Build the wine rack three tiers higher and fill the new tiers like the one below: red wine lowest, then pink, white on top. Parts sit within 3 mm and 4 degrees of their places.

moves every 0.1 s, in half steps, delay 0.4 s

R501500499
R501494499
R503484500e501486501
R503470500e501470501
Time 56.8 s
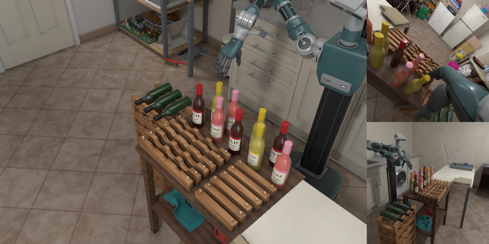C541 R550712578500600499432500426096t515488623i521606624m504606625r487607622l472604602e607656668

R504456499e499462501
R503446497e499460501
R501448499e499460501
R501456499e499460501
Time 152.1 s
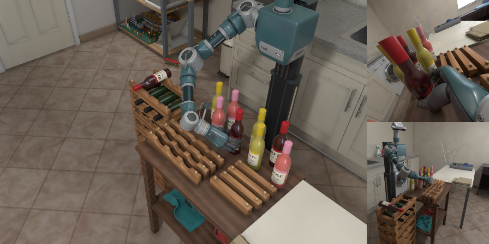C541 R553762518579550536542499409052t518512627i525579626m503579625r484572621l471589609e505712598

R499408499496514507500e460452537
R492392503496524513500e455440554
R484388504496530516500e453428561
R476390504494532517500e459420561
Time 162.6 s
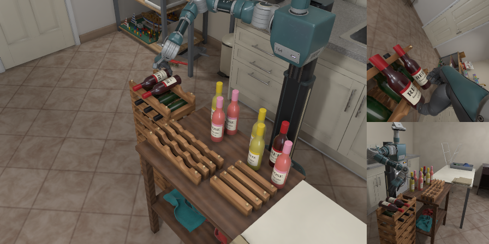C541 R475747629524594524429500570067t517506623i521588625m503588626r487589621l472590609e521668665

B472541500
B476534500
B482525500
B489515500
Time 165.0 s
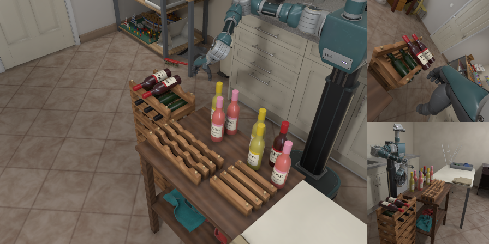C541 R519741605509599514418500558073t516503624i521591625m504591626r487592621l472593608e570667656

R481492397484488510500
R484494397486488509500
R487492397484488507500
R494492395484488507500
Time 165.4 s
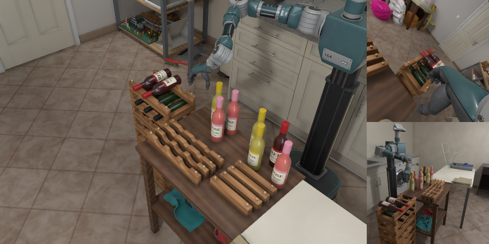C541 R513739582500600501412499548073t516503624i521591625m504591626r487592621l472593608e564666646

R504490397484488507500e484502439
R514486395483486509500e487498439
R528484401484486507500e490498445
R542480407486486506500e493500451
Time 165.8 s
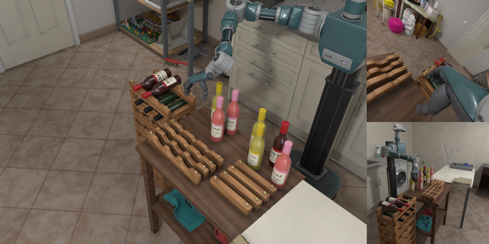C541 R509737559495599490408499540073t516503624i521591625m504591626r487592621l472593608e558666633

R556478412484486504500e496500462
R568478421484486504500e497502466
R579472432487486504500e499496467
R589472442490486501500e499494473
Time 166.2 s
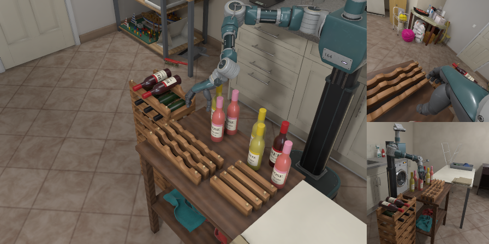C541 R513734536491597478405498531073t516503624i521591625m504591626r487592621l472593608e555665620

R596472452492486500500e500492472
R597472459492488500500
R600474467492490500500
R602472471493490499500
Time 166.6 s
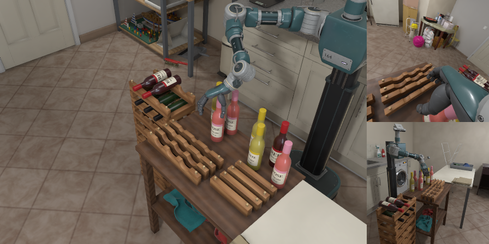C541 R528729519491594468402498521073t516503624i521591625m504591626r487592621l472593608e554665612

R605472474496488499500e503486463
R606472476496488499500e506486455
R605472474494490500500e506490452
R603472476494490500500e510490445
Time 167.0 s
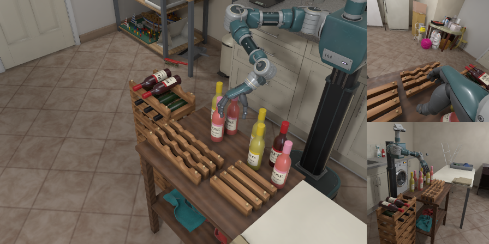C541 R549723511494592461401499512073t516503624i521591625m504591626r487592621l472593608e554664605

R603472476494490500500e513490439
R600474476494490497500e517492438
R592476479496490499500e515490445
R576480483496492499500e515492453
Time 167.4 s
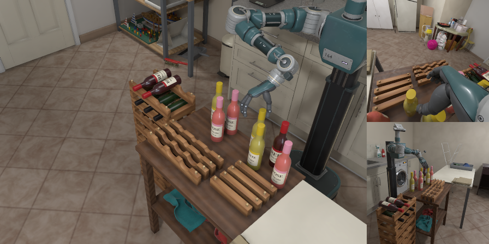C541 R571717505498590457400499504073t516503624i521591625m504591626r487592621l472593608e555661596

R554494489499494499500
R530506493499496499500
R514508497
hold
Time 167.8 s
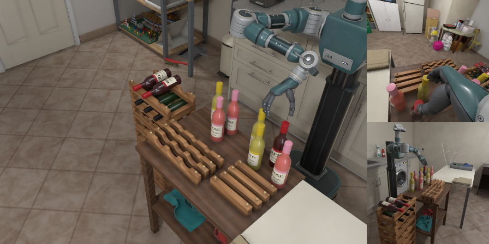C541 R591712500501589454400500497073t516503624i521591625m504591626r487592621l472593608e559659582

hold
hold
hold
R503518500
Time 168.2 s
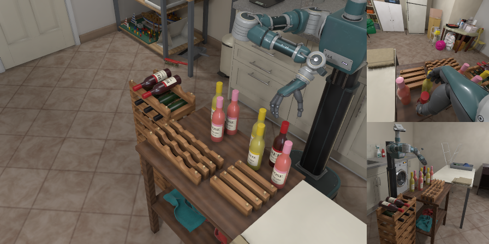C541 R597713499503588453400501495073t516503624i521591625m504591626r487592621l472593608e560659577

R503540500
R504566501
R504582501e500546492
R503596503500500503500
R504598501e506552489
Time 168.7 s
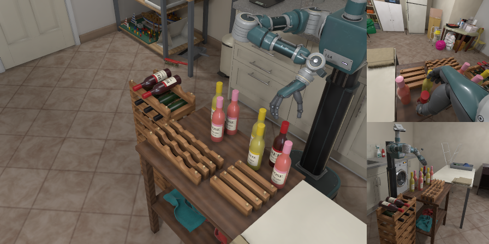C541 R597715499503588453400501495073t516503624i521591625m504591626r487592621l472593608e560660577

R504586501
R503566500e503556506
R503548500e501556513
R501534501500500500500e501536510
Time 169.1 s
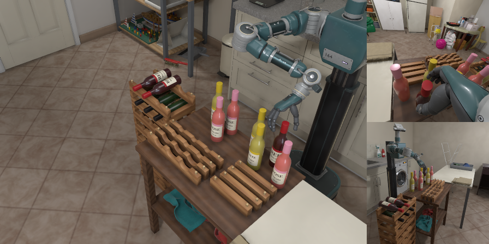C541 R597734499502588453400500495073t516503624i521591625m504591626r487592621l472593608e561670575

R503520500e501518504
R503512500
R503506500
R503502500
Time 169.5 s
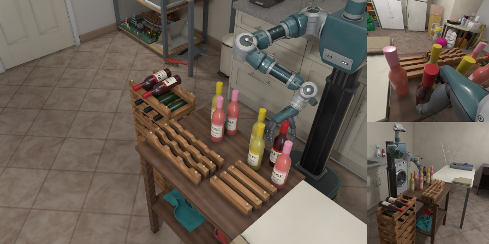C541 R597747499502588453400500495073t516503624i521591625m504591626r487592621l472593608e562682574

hold
hold
hold
Rt502515500i500485500m500486500r500486500
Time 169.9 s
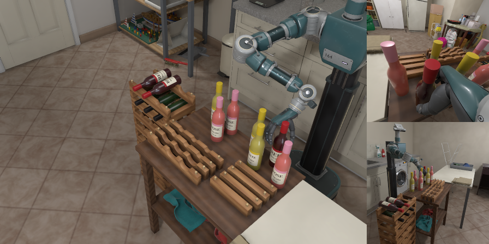C541 R597750499502588453400500495073t516503624i521591625m504591626r487592621l472593608e562685575

Rt503529501i501489502m499489502r499488501
Rt503532498i502483499m500484497r498484499
Rt503534494i502483498m500484496r499484497
Rt501535493i502483498m501484496r500484496
Rt500535493r501485495
Rt499535493m501486498r502486494
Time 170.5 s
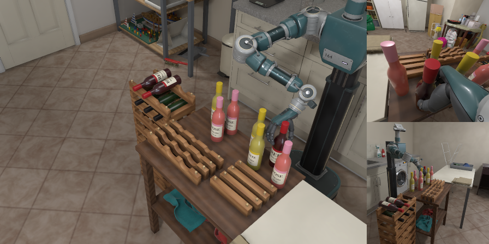C541 R597750499503588453400500495053t517515626i522583626m503583627r487580622l472593608e562685575

Rr502486494
Rm500487498r502489496
hold
hold
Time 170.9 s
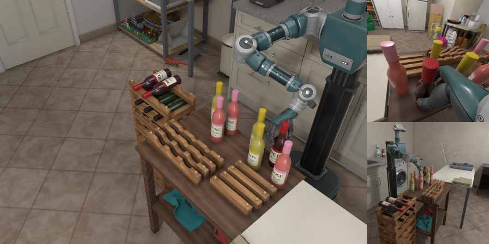C541 R597750500503588453400500495051t519515627i525582626m504581626r485566618l471593608e562685575

hold
hold
R504500501
hold
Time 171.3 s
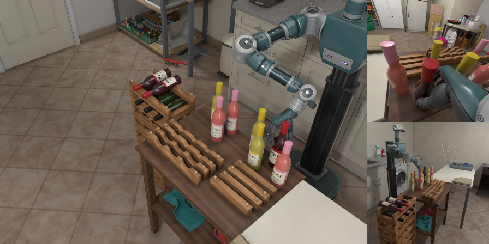C541 R597750499503588453400500495051t520515627i526582626m504580626r486563617l471593608e562685575

hold
hold
R503482500
R503462500
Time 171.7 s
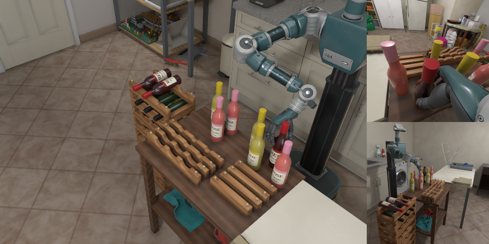C541 R597750499502588453400500495051t520515627i526582626m503580626r486563617l471593608e562685575

R501434499499496501500e489460509
R503410500499490501500e486442514
R503394500500482500500
R501388501500474500500e480424542
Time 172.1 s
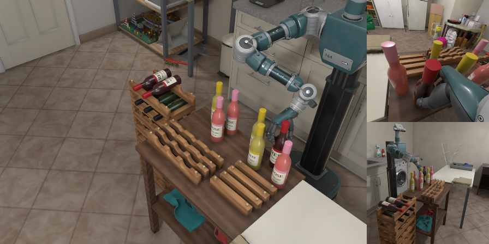C541 R597748500503589454400500495051t520515627i526582626m503580626r486562617l471593608e562684575

R500386500500470500500
R499384499497470500500
R500386500497470500500e490432561
R500386500500470500500e497434554
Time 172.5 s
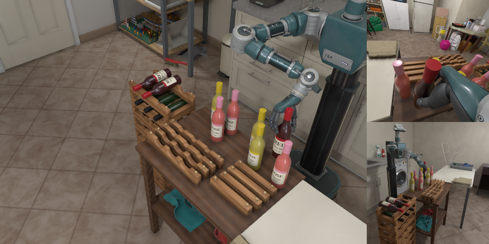C541 R597730500507589454401500485051t520515627i526582626m503580627r486562617l471593608e560674578

R501386499500472500500e502442549
R500388497500476500500e504448544
R501396499499482501500e506454534
R503408500499490501500e506462523
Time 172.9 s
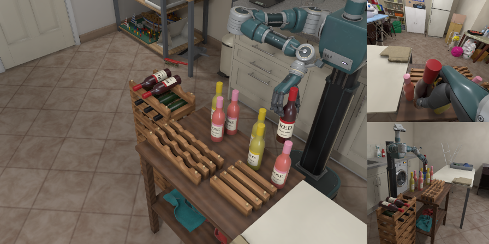C541 R597706500517588457407500463051t520515627i526582626m503580627r486562617l471593608e557659589

R503430500500494500500e507468516
R503448500
R503470500
hold
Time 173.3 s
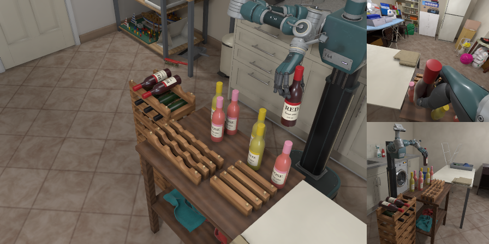C541 R597683500524589460414500449051t520515627i526582626m503580627r486562617l471593608e557647598

hold
hold
hold
hold
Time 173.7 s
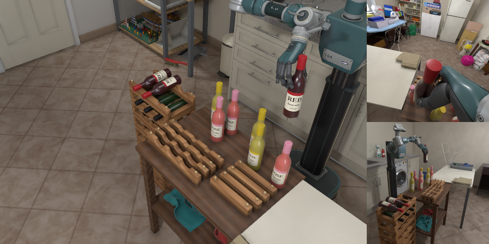C541 R597675500525589461415500447051t520515627i526582626m503580627r486562617l471593608e559641599

B503499500
B510495500
B520490500
B531485500
B540481500
B545479500
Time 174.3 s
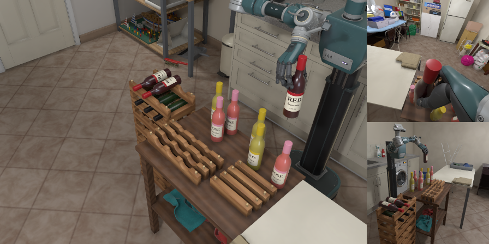C541 R597675500524589461415500447051t520515627i526582626m503580627r486562617l471593608e559641599

B546478500
B545478500
B542480500
B537483500
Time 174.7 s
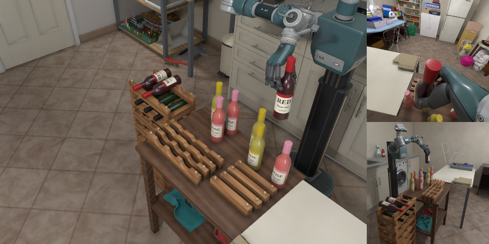C541 R584675496524589461415500447051t520515627i526582626m503580627r486562617l471593608e546642596

B528487500
B518491500
B507496500
hold
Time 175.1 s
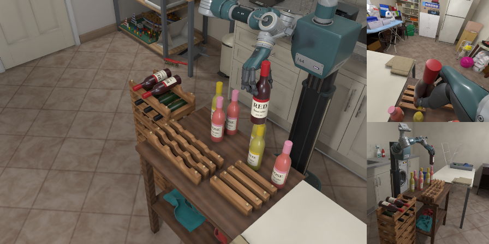C541 R562675491525589461415500447051t520515627i526582626m503580627r486562617l471593608e525641591

hold
hold
hold
hold
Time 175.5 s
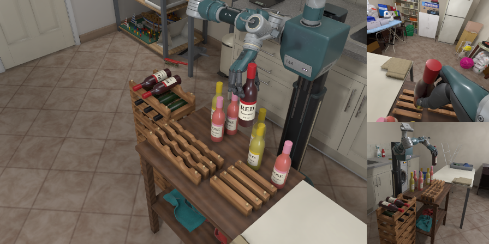C541 R553675488525589461415500447051t520515627i526582626m503580627r486562617l471593608e515641588

hold
R504494501
hold
hold
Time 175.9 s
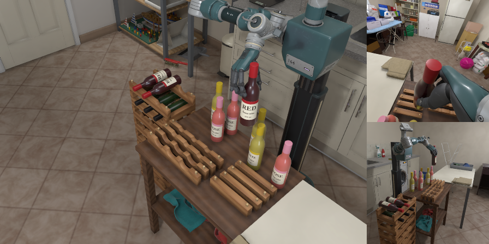C541 R554675488524589461415500447051t520515627i526582626m503580627r486562617l471593608e516642588

R489500514503506503500
R473506527508512506500
R456516544516516507500
R444526554520520508500
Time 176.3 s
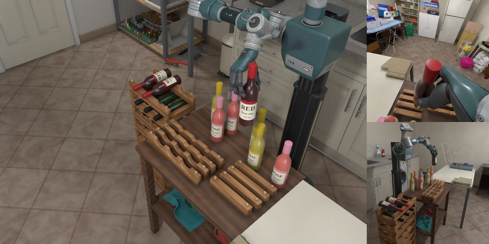C541 R554675488525589461415500447051t520515627i526582626m503580627r486562617l471593608e515642588

R437532561521524510500e499502538
R434534561524526510500e499502535
R432536562525526508500e499506533
R432536562525526508500e497512531
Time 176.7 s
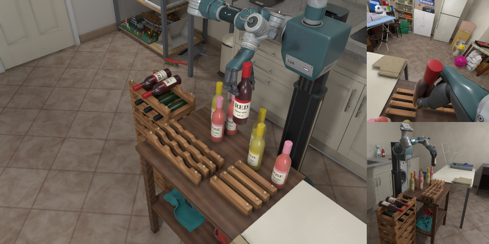C541 R548677494519592465411501454051t520515627i526582626m503580627r486562617l471593608e515642592

R432536562524526507500e499512530
R432538562525526506500e499512527
R435538565527526504500e499514524
R439540567527526501500e499516524
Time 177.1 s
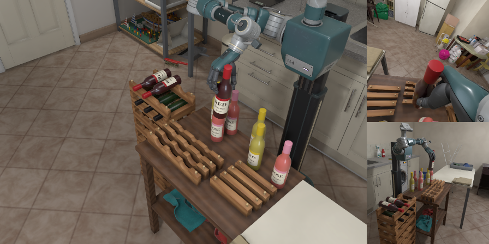C541 R532686508508597479404501471051t520515627i527582626m503580627r486562617l471593608e515643599

R441540568527528501500e499518521
R444542568527528501500e497520520
R448544569525526500500e499518518
R451546572527526499500e500514517
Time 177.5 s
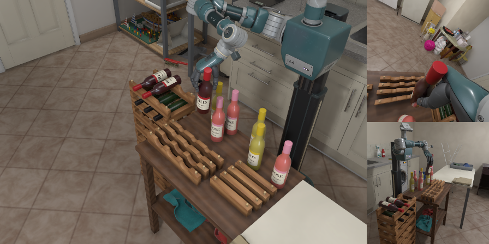C541 R516696522502600497400502490050t520516627i527582626m503580627r487559616l471593608e514646605

R454546572527526496500e501504513
R455546574527526496500e501502510
R459548575525526494500e500510511
R463552579525526491500e499520510
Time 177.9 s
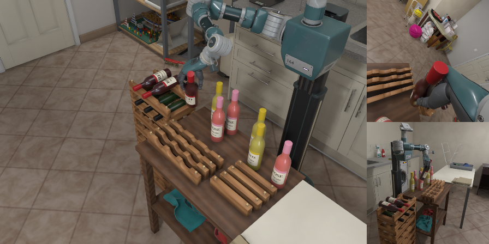C541 R503706538504599515401502511050t520516627i527583626m503580627r487558616l471593608e514650610

R466552579525526491500
R469552579525526491500r501497499
R472552582525526489500
R473554584524528487500
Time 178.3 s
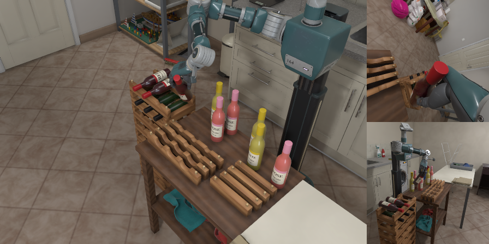C541 R493717555512594532405502531050t520516627i527583626m503580627r487558615l471593608e514651613

R473556584524526487500
R473556584523526486500e496530493
R473554584523526486500e496536490
R473552581520524486500
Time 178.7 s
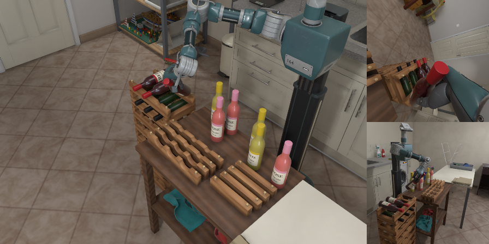C541 R486730573528585544413502550050t521516627i527583626m503580627r487558615l472593608e514658615

R479548572517520486500
R483540557514516489500
R492532534510510493500
R497526517504506496500
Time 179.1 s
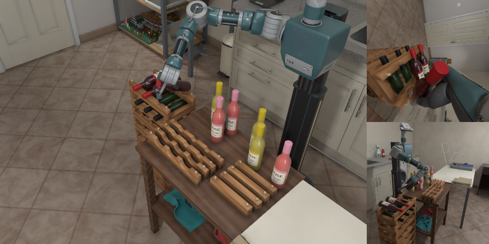C541 R481742592546574550425502567050t521516627i528583626m503580627r487557615l472593608e513665615

R500514506
hold
hold
R504494499503500500500
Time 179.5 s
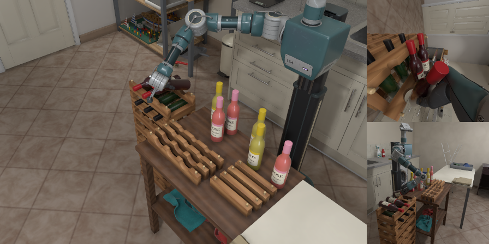C541 R477752605558564549435501576050t521516627i528583626m503580627r487557615l472593608e512672612

R504494499504500499500
hold
hold
hold
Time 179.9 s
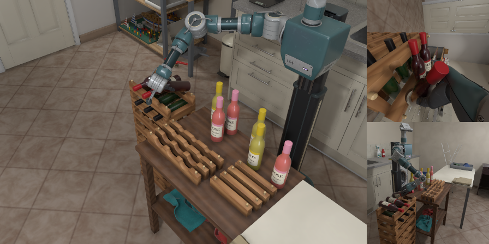C541 R477755606559564549435501576050t521516627i528583626m503580627r487557615l472593608e512674612

hold
R503494500
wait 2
R503506500503500497500
R503522500
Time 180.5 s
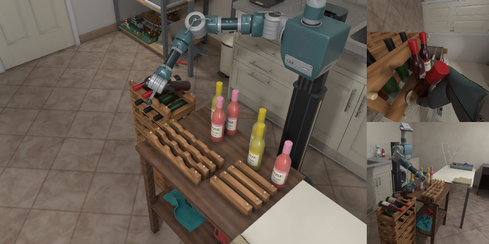C541 R477755606559563550435501576050t521516627i528583626m503580627r487557615l472593608e512674611

R504538499503500497500
R504546499503498497500
R504544499e501528467
R501538499
R503528500r500500501
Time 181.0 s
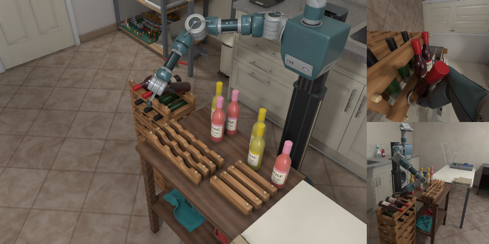C541 R477759606560562550436501576050t521516627i528583626m503580627r487557615l472593608e512676610

R504522501m501489498
R506514500t495534492
R506508500
hold
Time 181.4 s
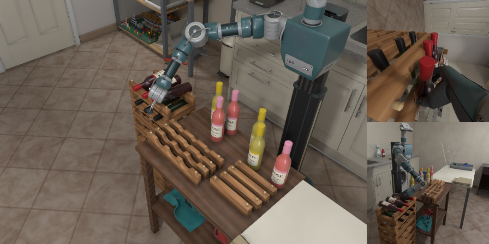C541 R477768605561560552435501576050t522516627i528583626m503579626r487556613l472593608e512682603

hold
hold
hold
hold
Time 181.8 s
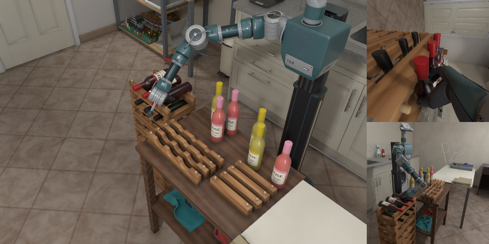C541 R476770605560560552434500576050t521516627i528583626m504580626r487557613l471593608e513685601

Rt491485498i501504500m500511500r500509500l501498501
Rt490473495i501507500m500514500r501509500
Rt490473494i498510499m500514499r503515505
R506502503497502503500t496486496i497505499m500506499r504515504
Rt499499499i498498500m500497500r505515503
Rt500507501i499496500m500494500r501516502
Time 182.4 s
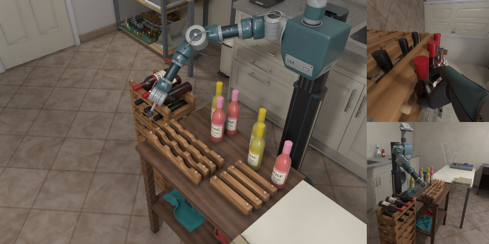C541 R476770605560560552434500576052t520515627i528583626m504581626r487558613l471593608e513685601

Rt500510502i497497500r497514501
Rt500510502i496499500r496508502
Rt500508501m500499500r497503502
Ri498500500r499499502
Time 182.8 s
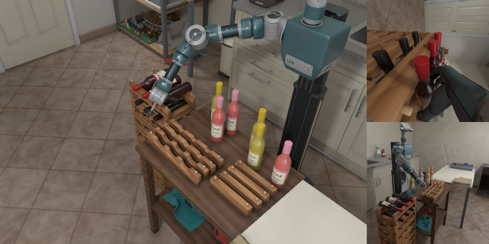C541 R477771606560561551435501576085t510492622i526591626m504593625r491577617l472591609e513685602

Rt500503500
Rr500499501
R503494500
R504472501
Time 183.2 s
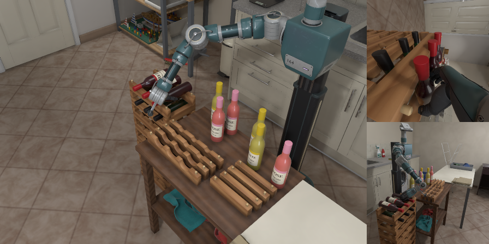C541 R477771606560562551435501576070t511503624i522588626m504588625r488590620l472591609e513685602

R506450500
R508442491499496501500
R514446477496492501500
R527456448493484504500
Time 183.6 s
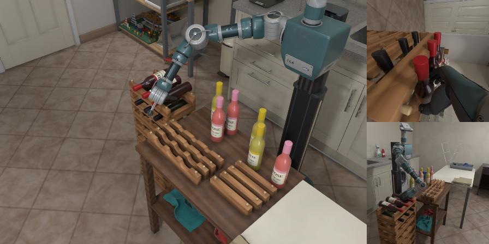C541 R477770606560562551435501576067t511506624i521588626m504588625r487589622l472591609e513684603

R539466421487478507500e497468500
R546476405486474509500e496474484
R549484399484472507500e496484476
R549490397483470506500e496492467
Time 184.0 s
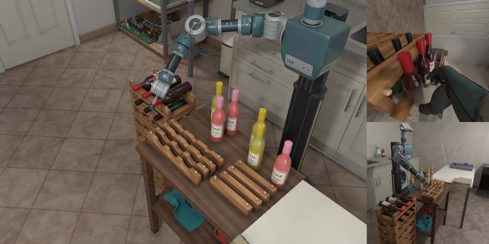C541 R479759602557564552432501573067t511506624i521588626m504588625r487589622l472591609e512677609

R549494397483472506500e497492463
R549496397482472504500e497496458
R549498397483472503500e498500451
R549498399483472503500e500502449
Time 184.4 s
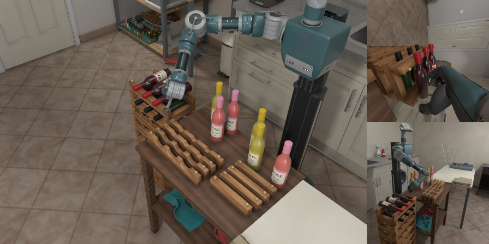C541 R487755582542572555418504557067t511506624i521588626m504588625r487589622l472591609e511671607

R548496398482472501500e501498450
R549498399480472500500e503500449
R548496398482472499500
R548496398482472499500
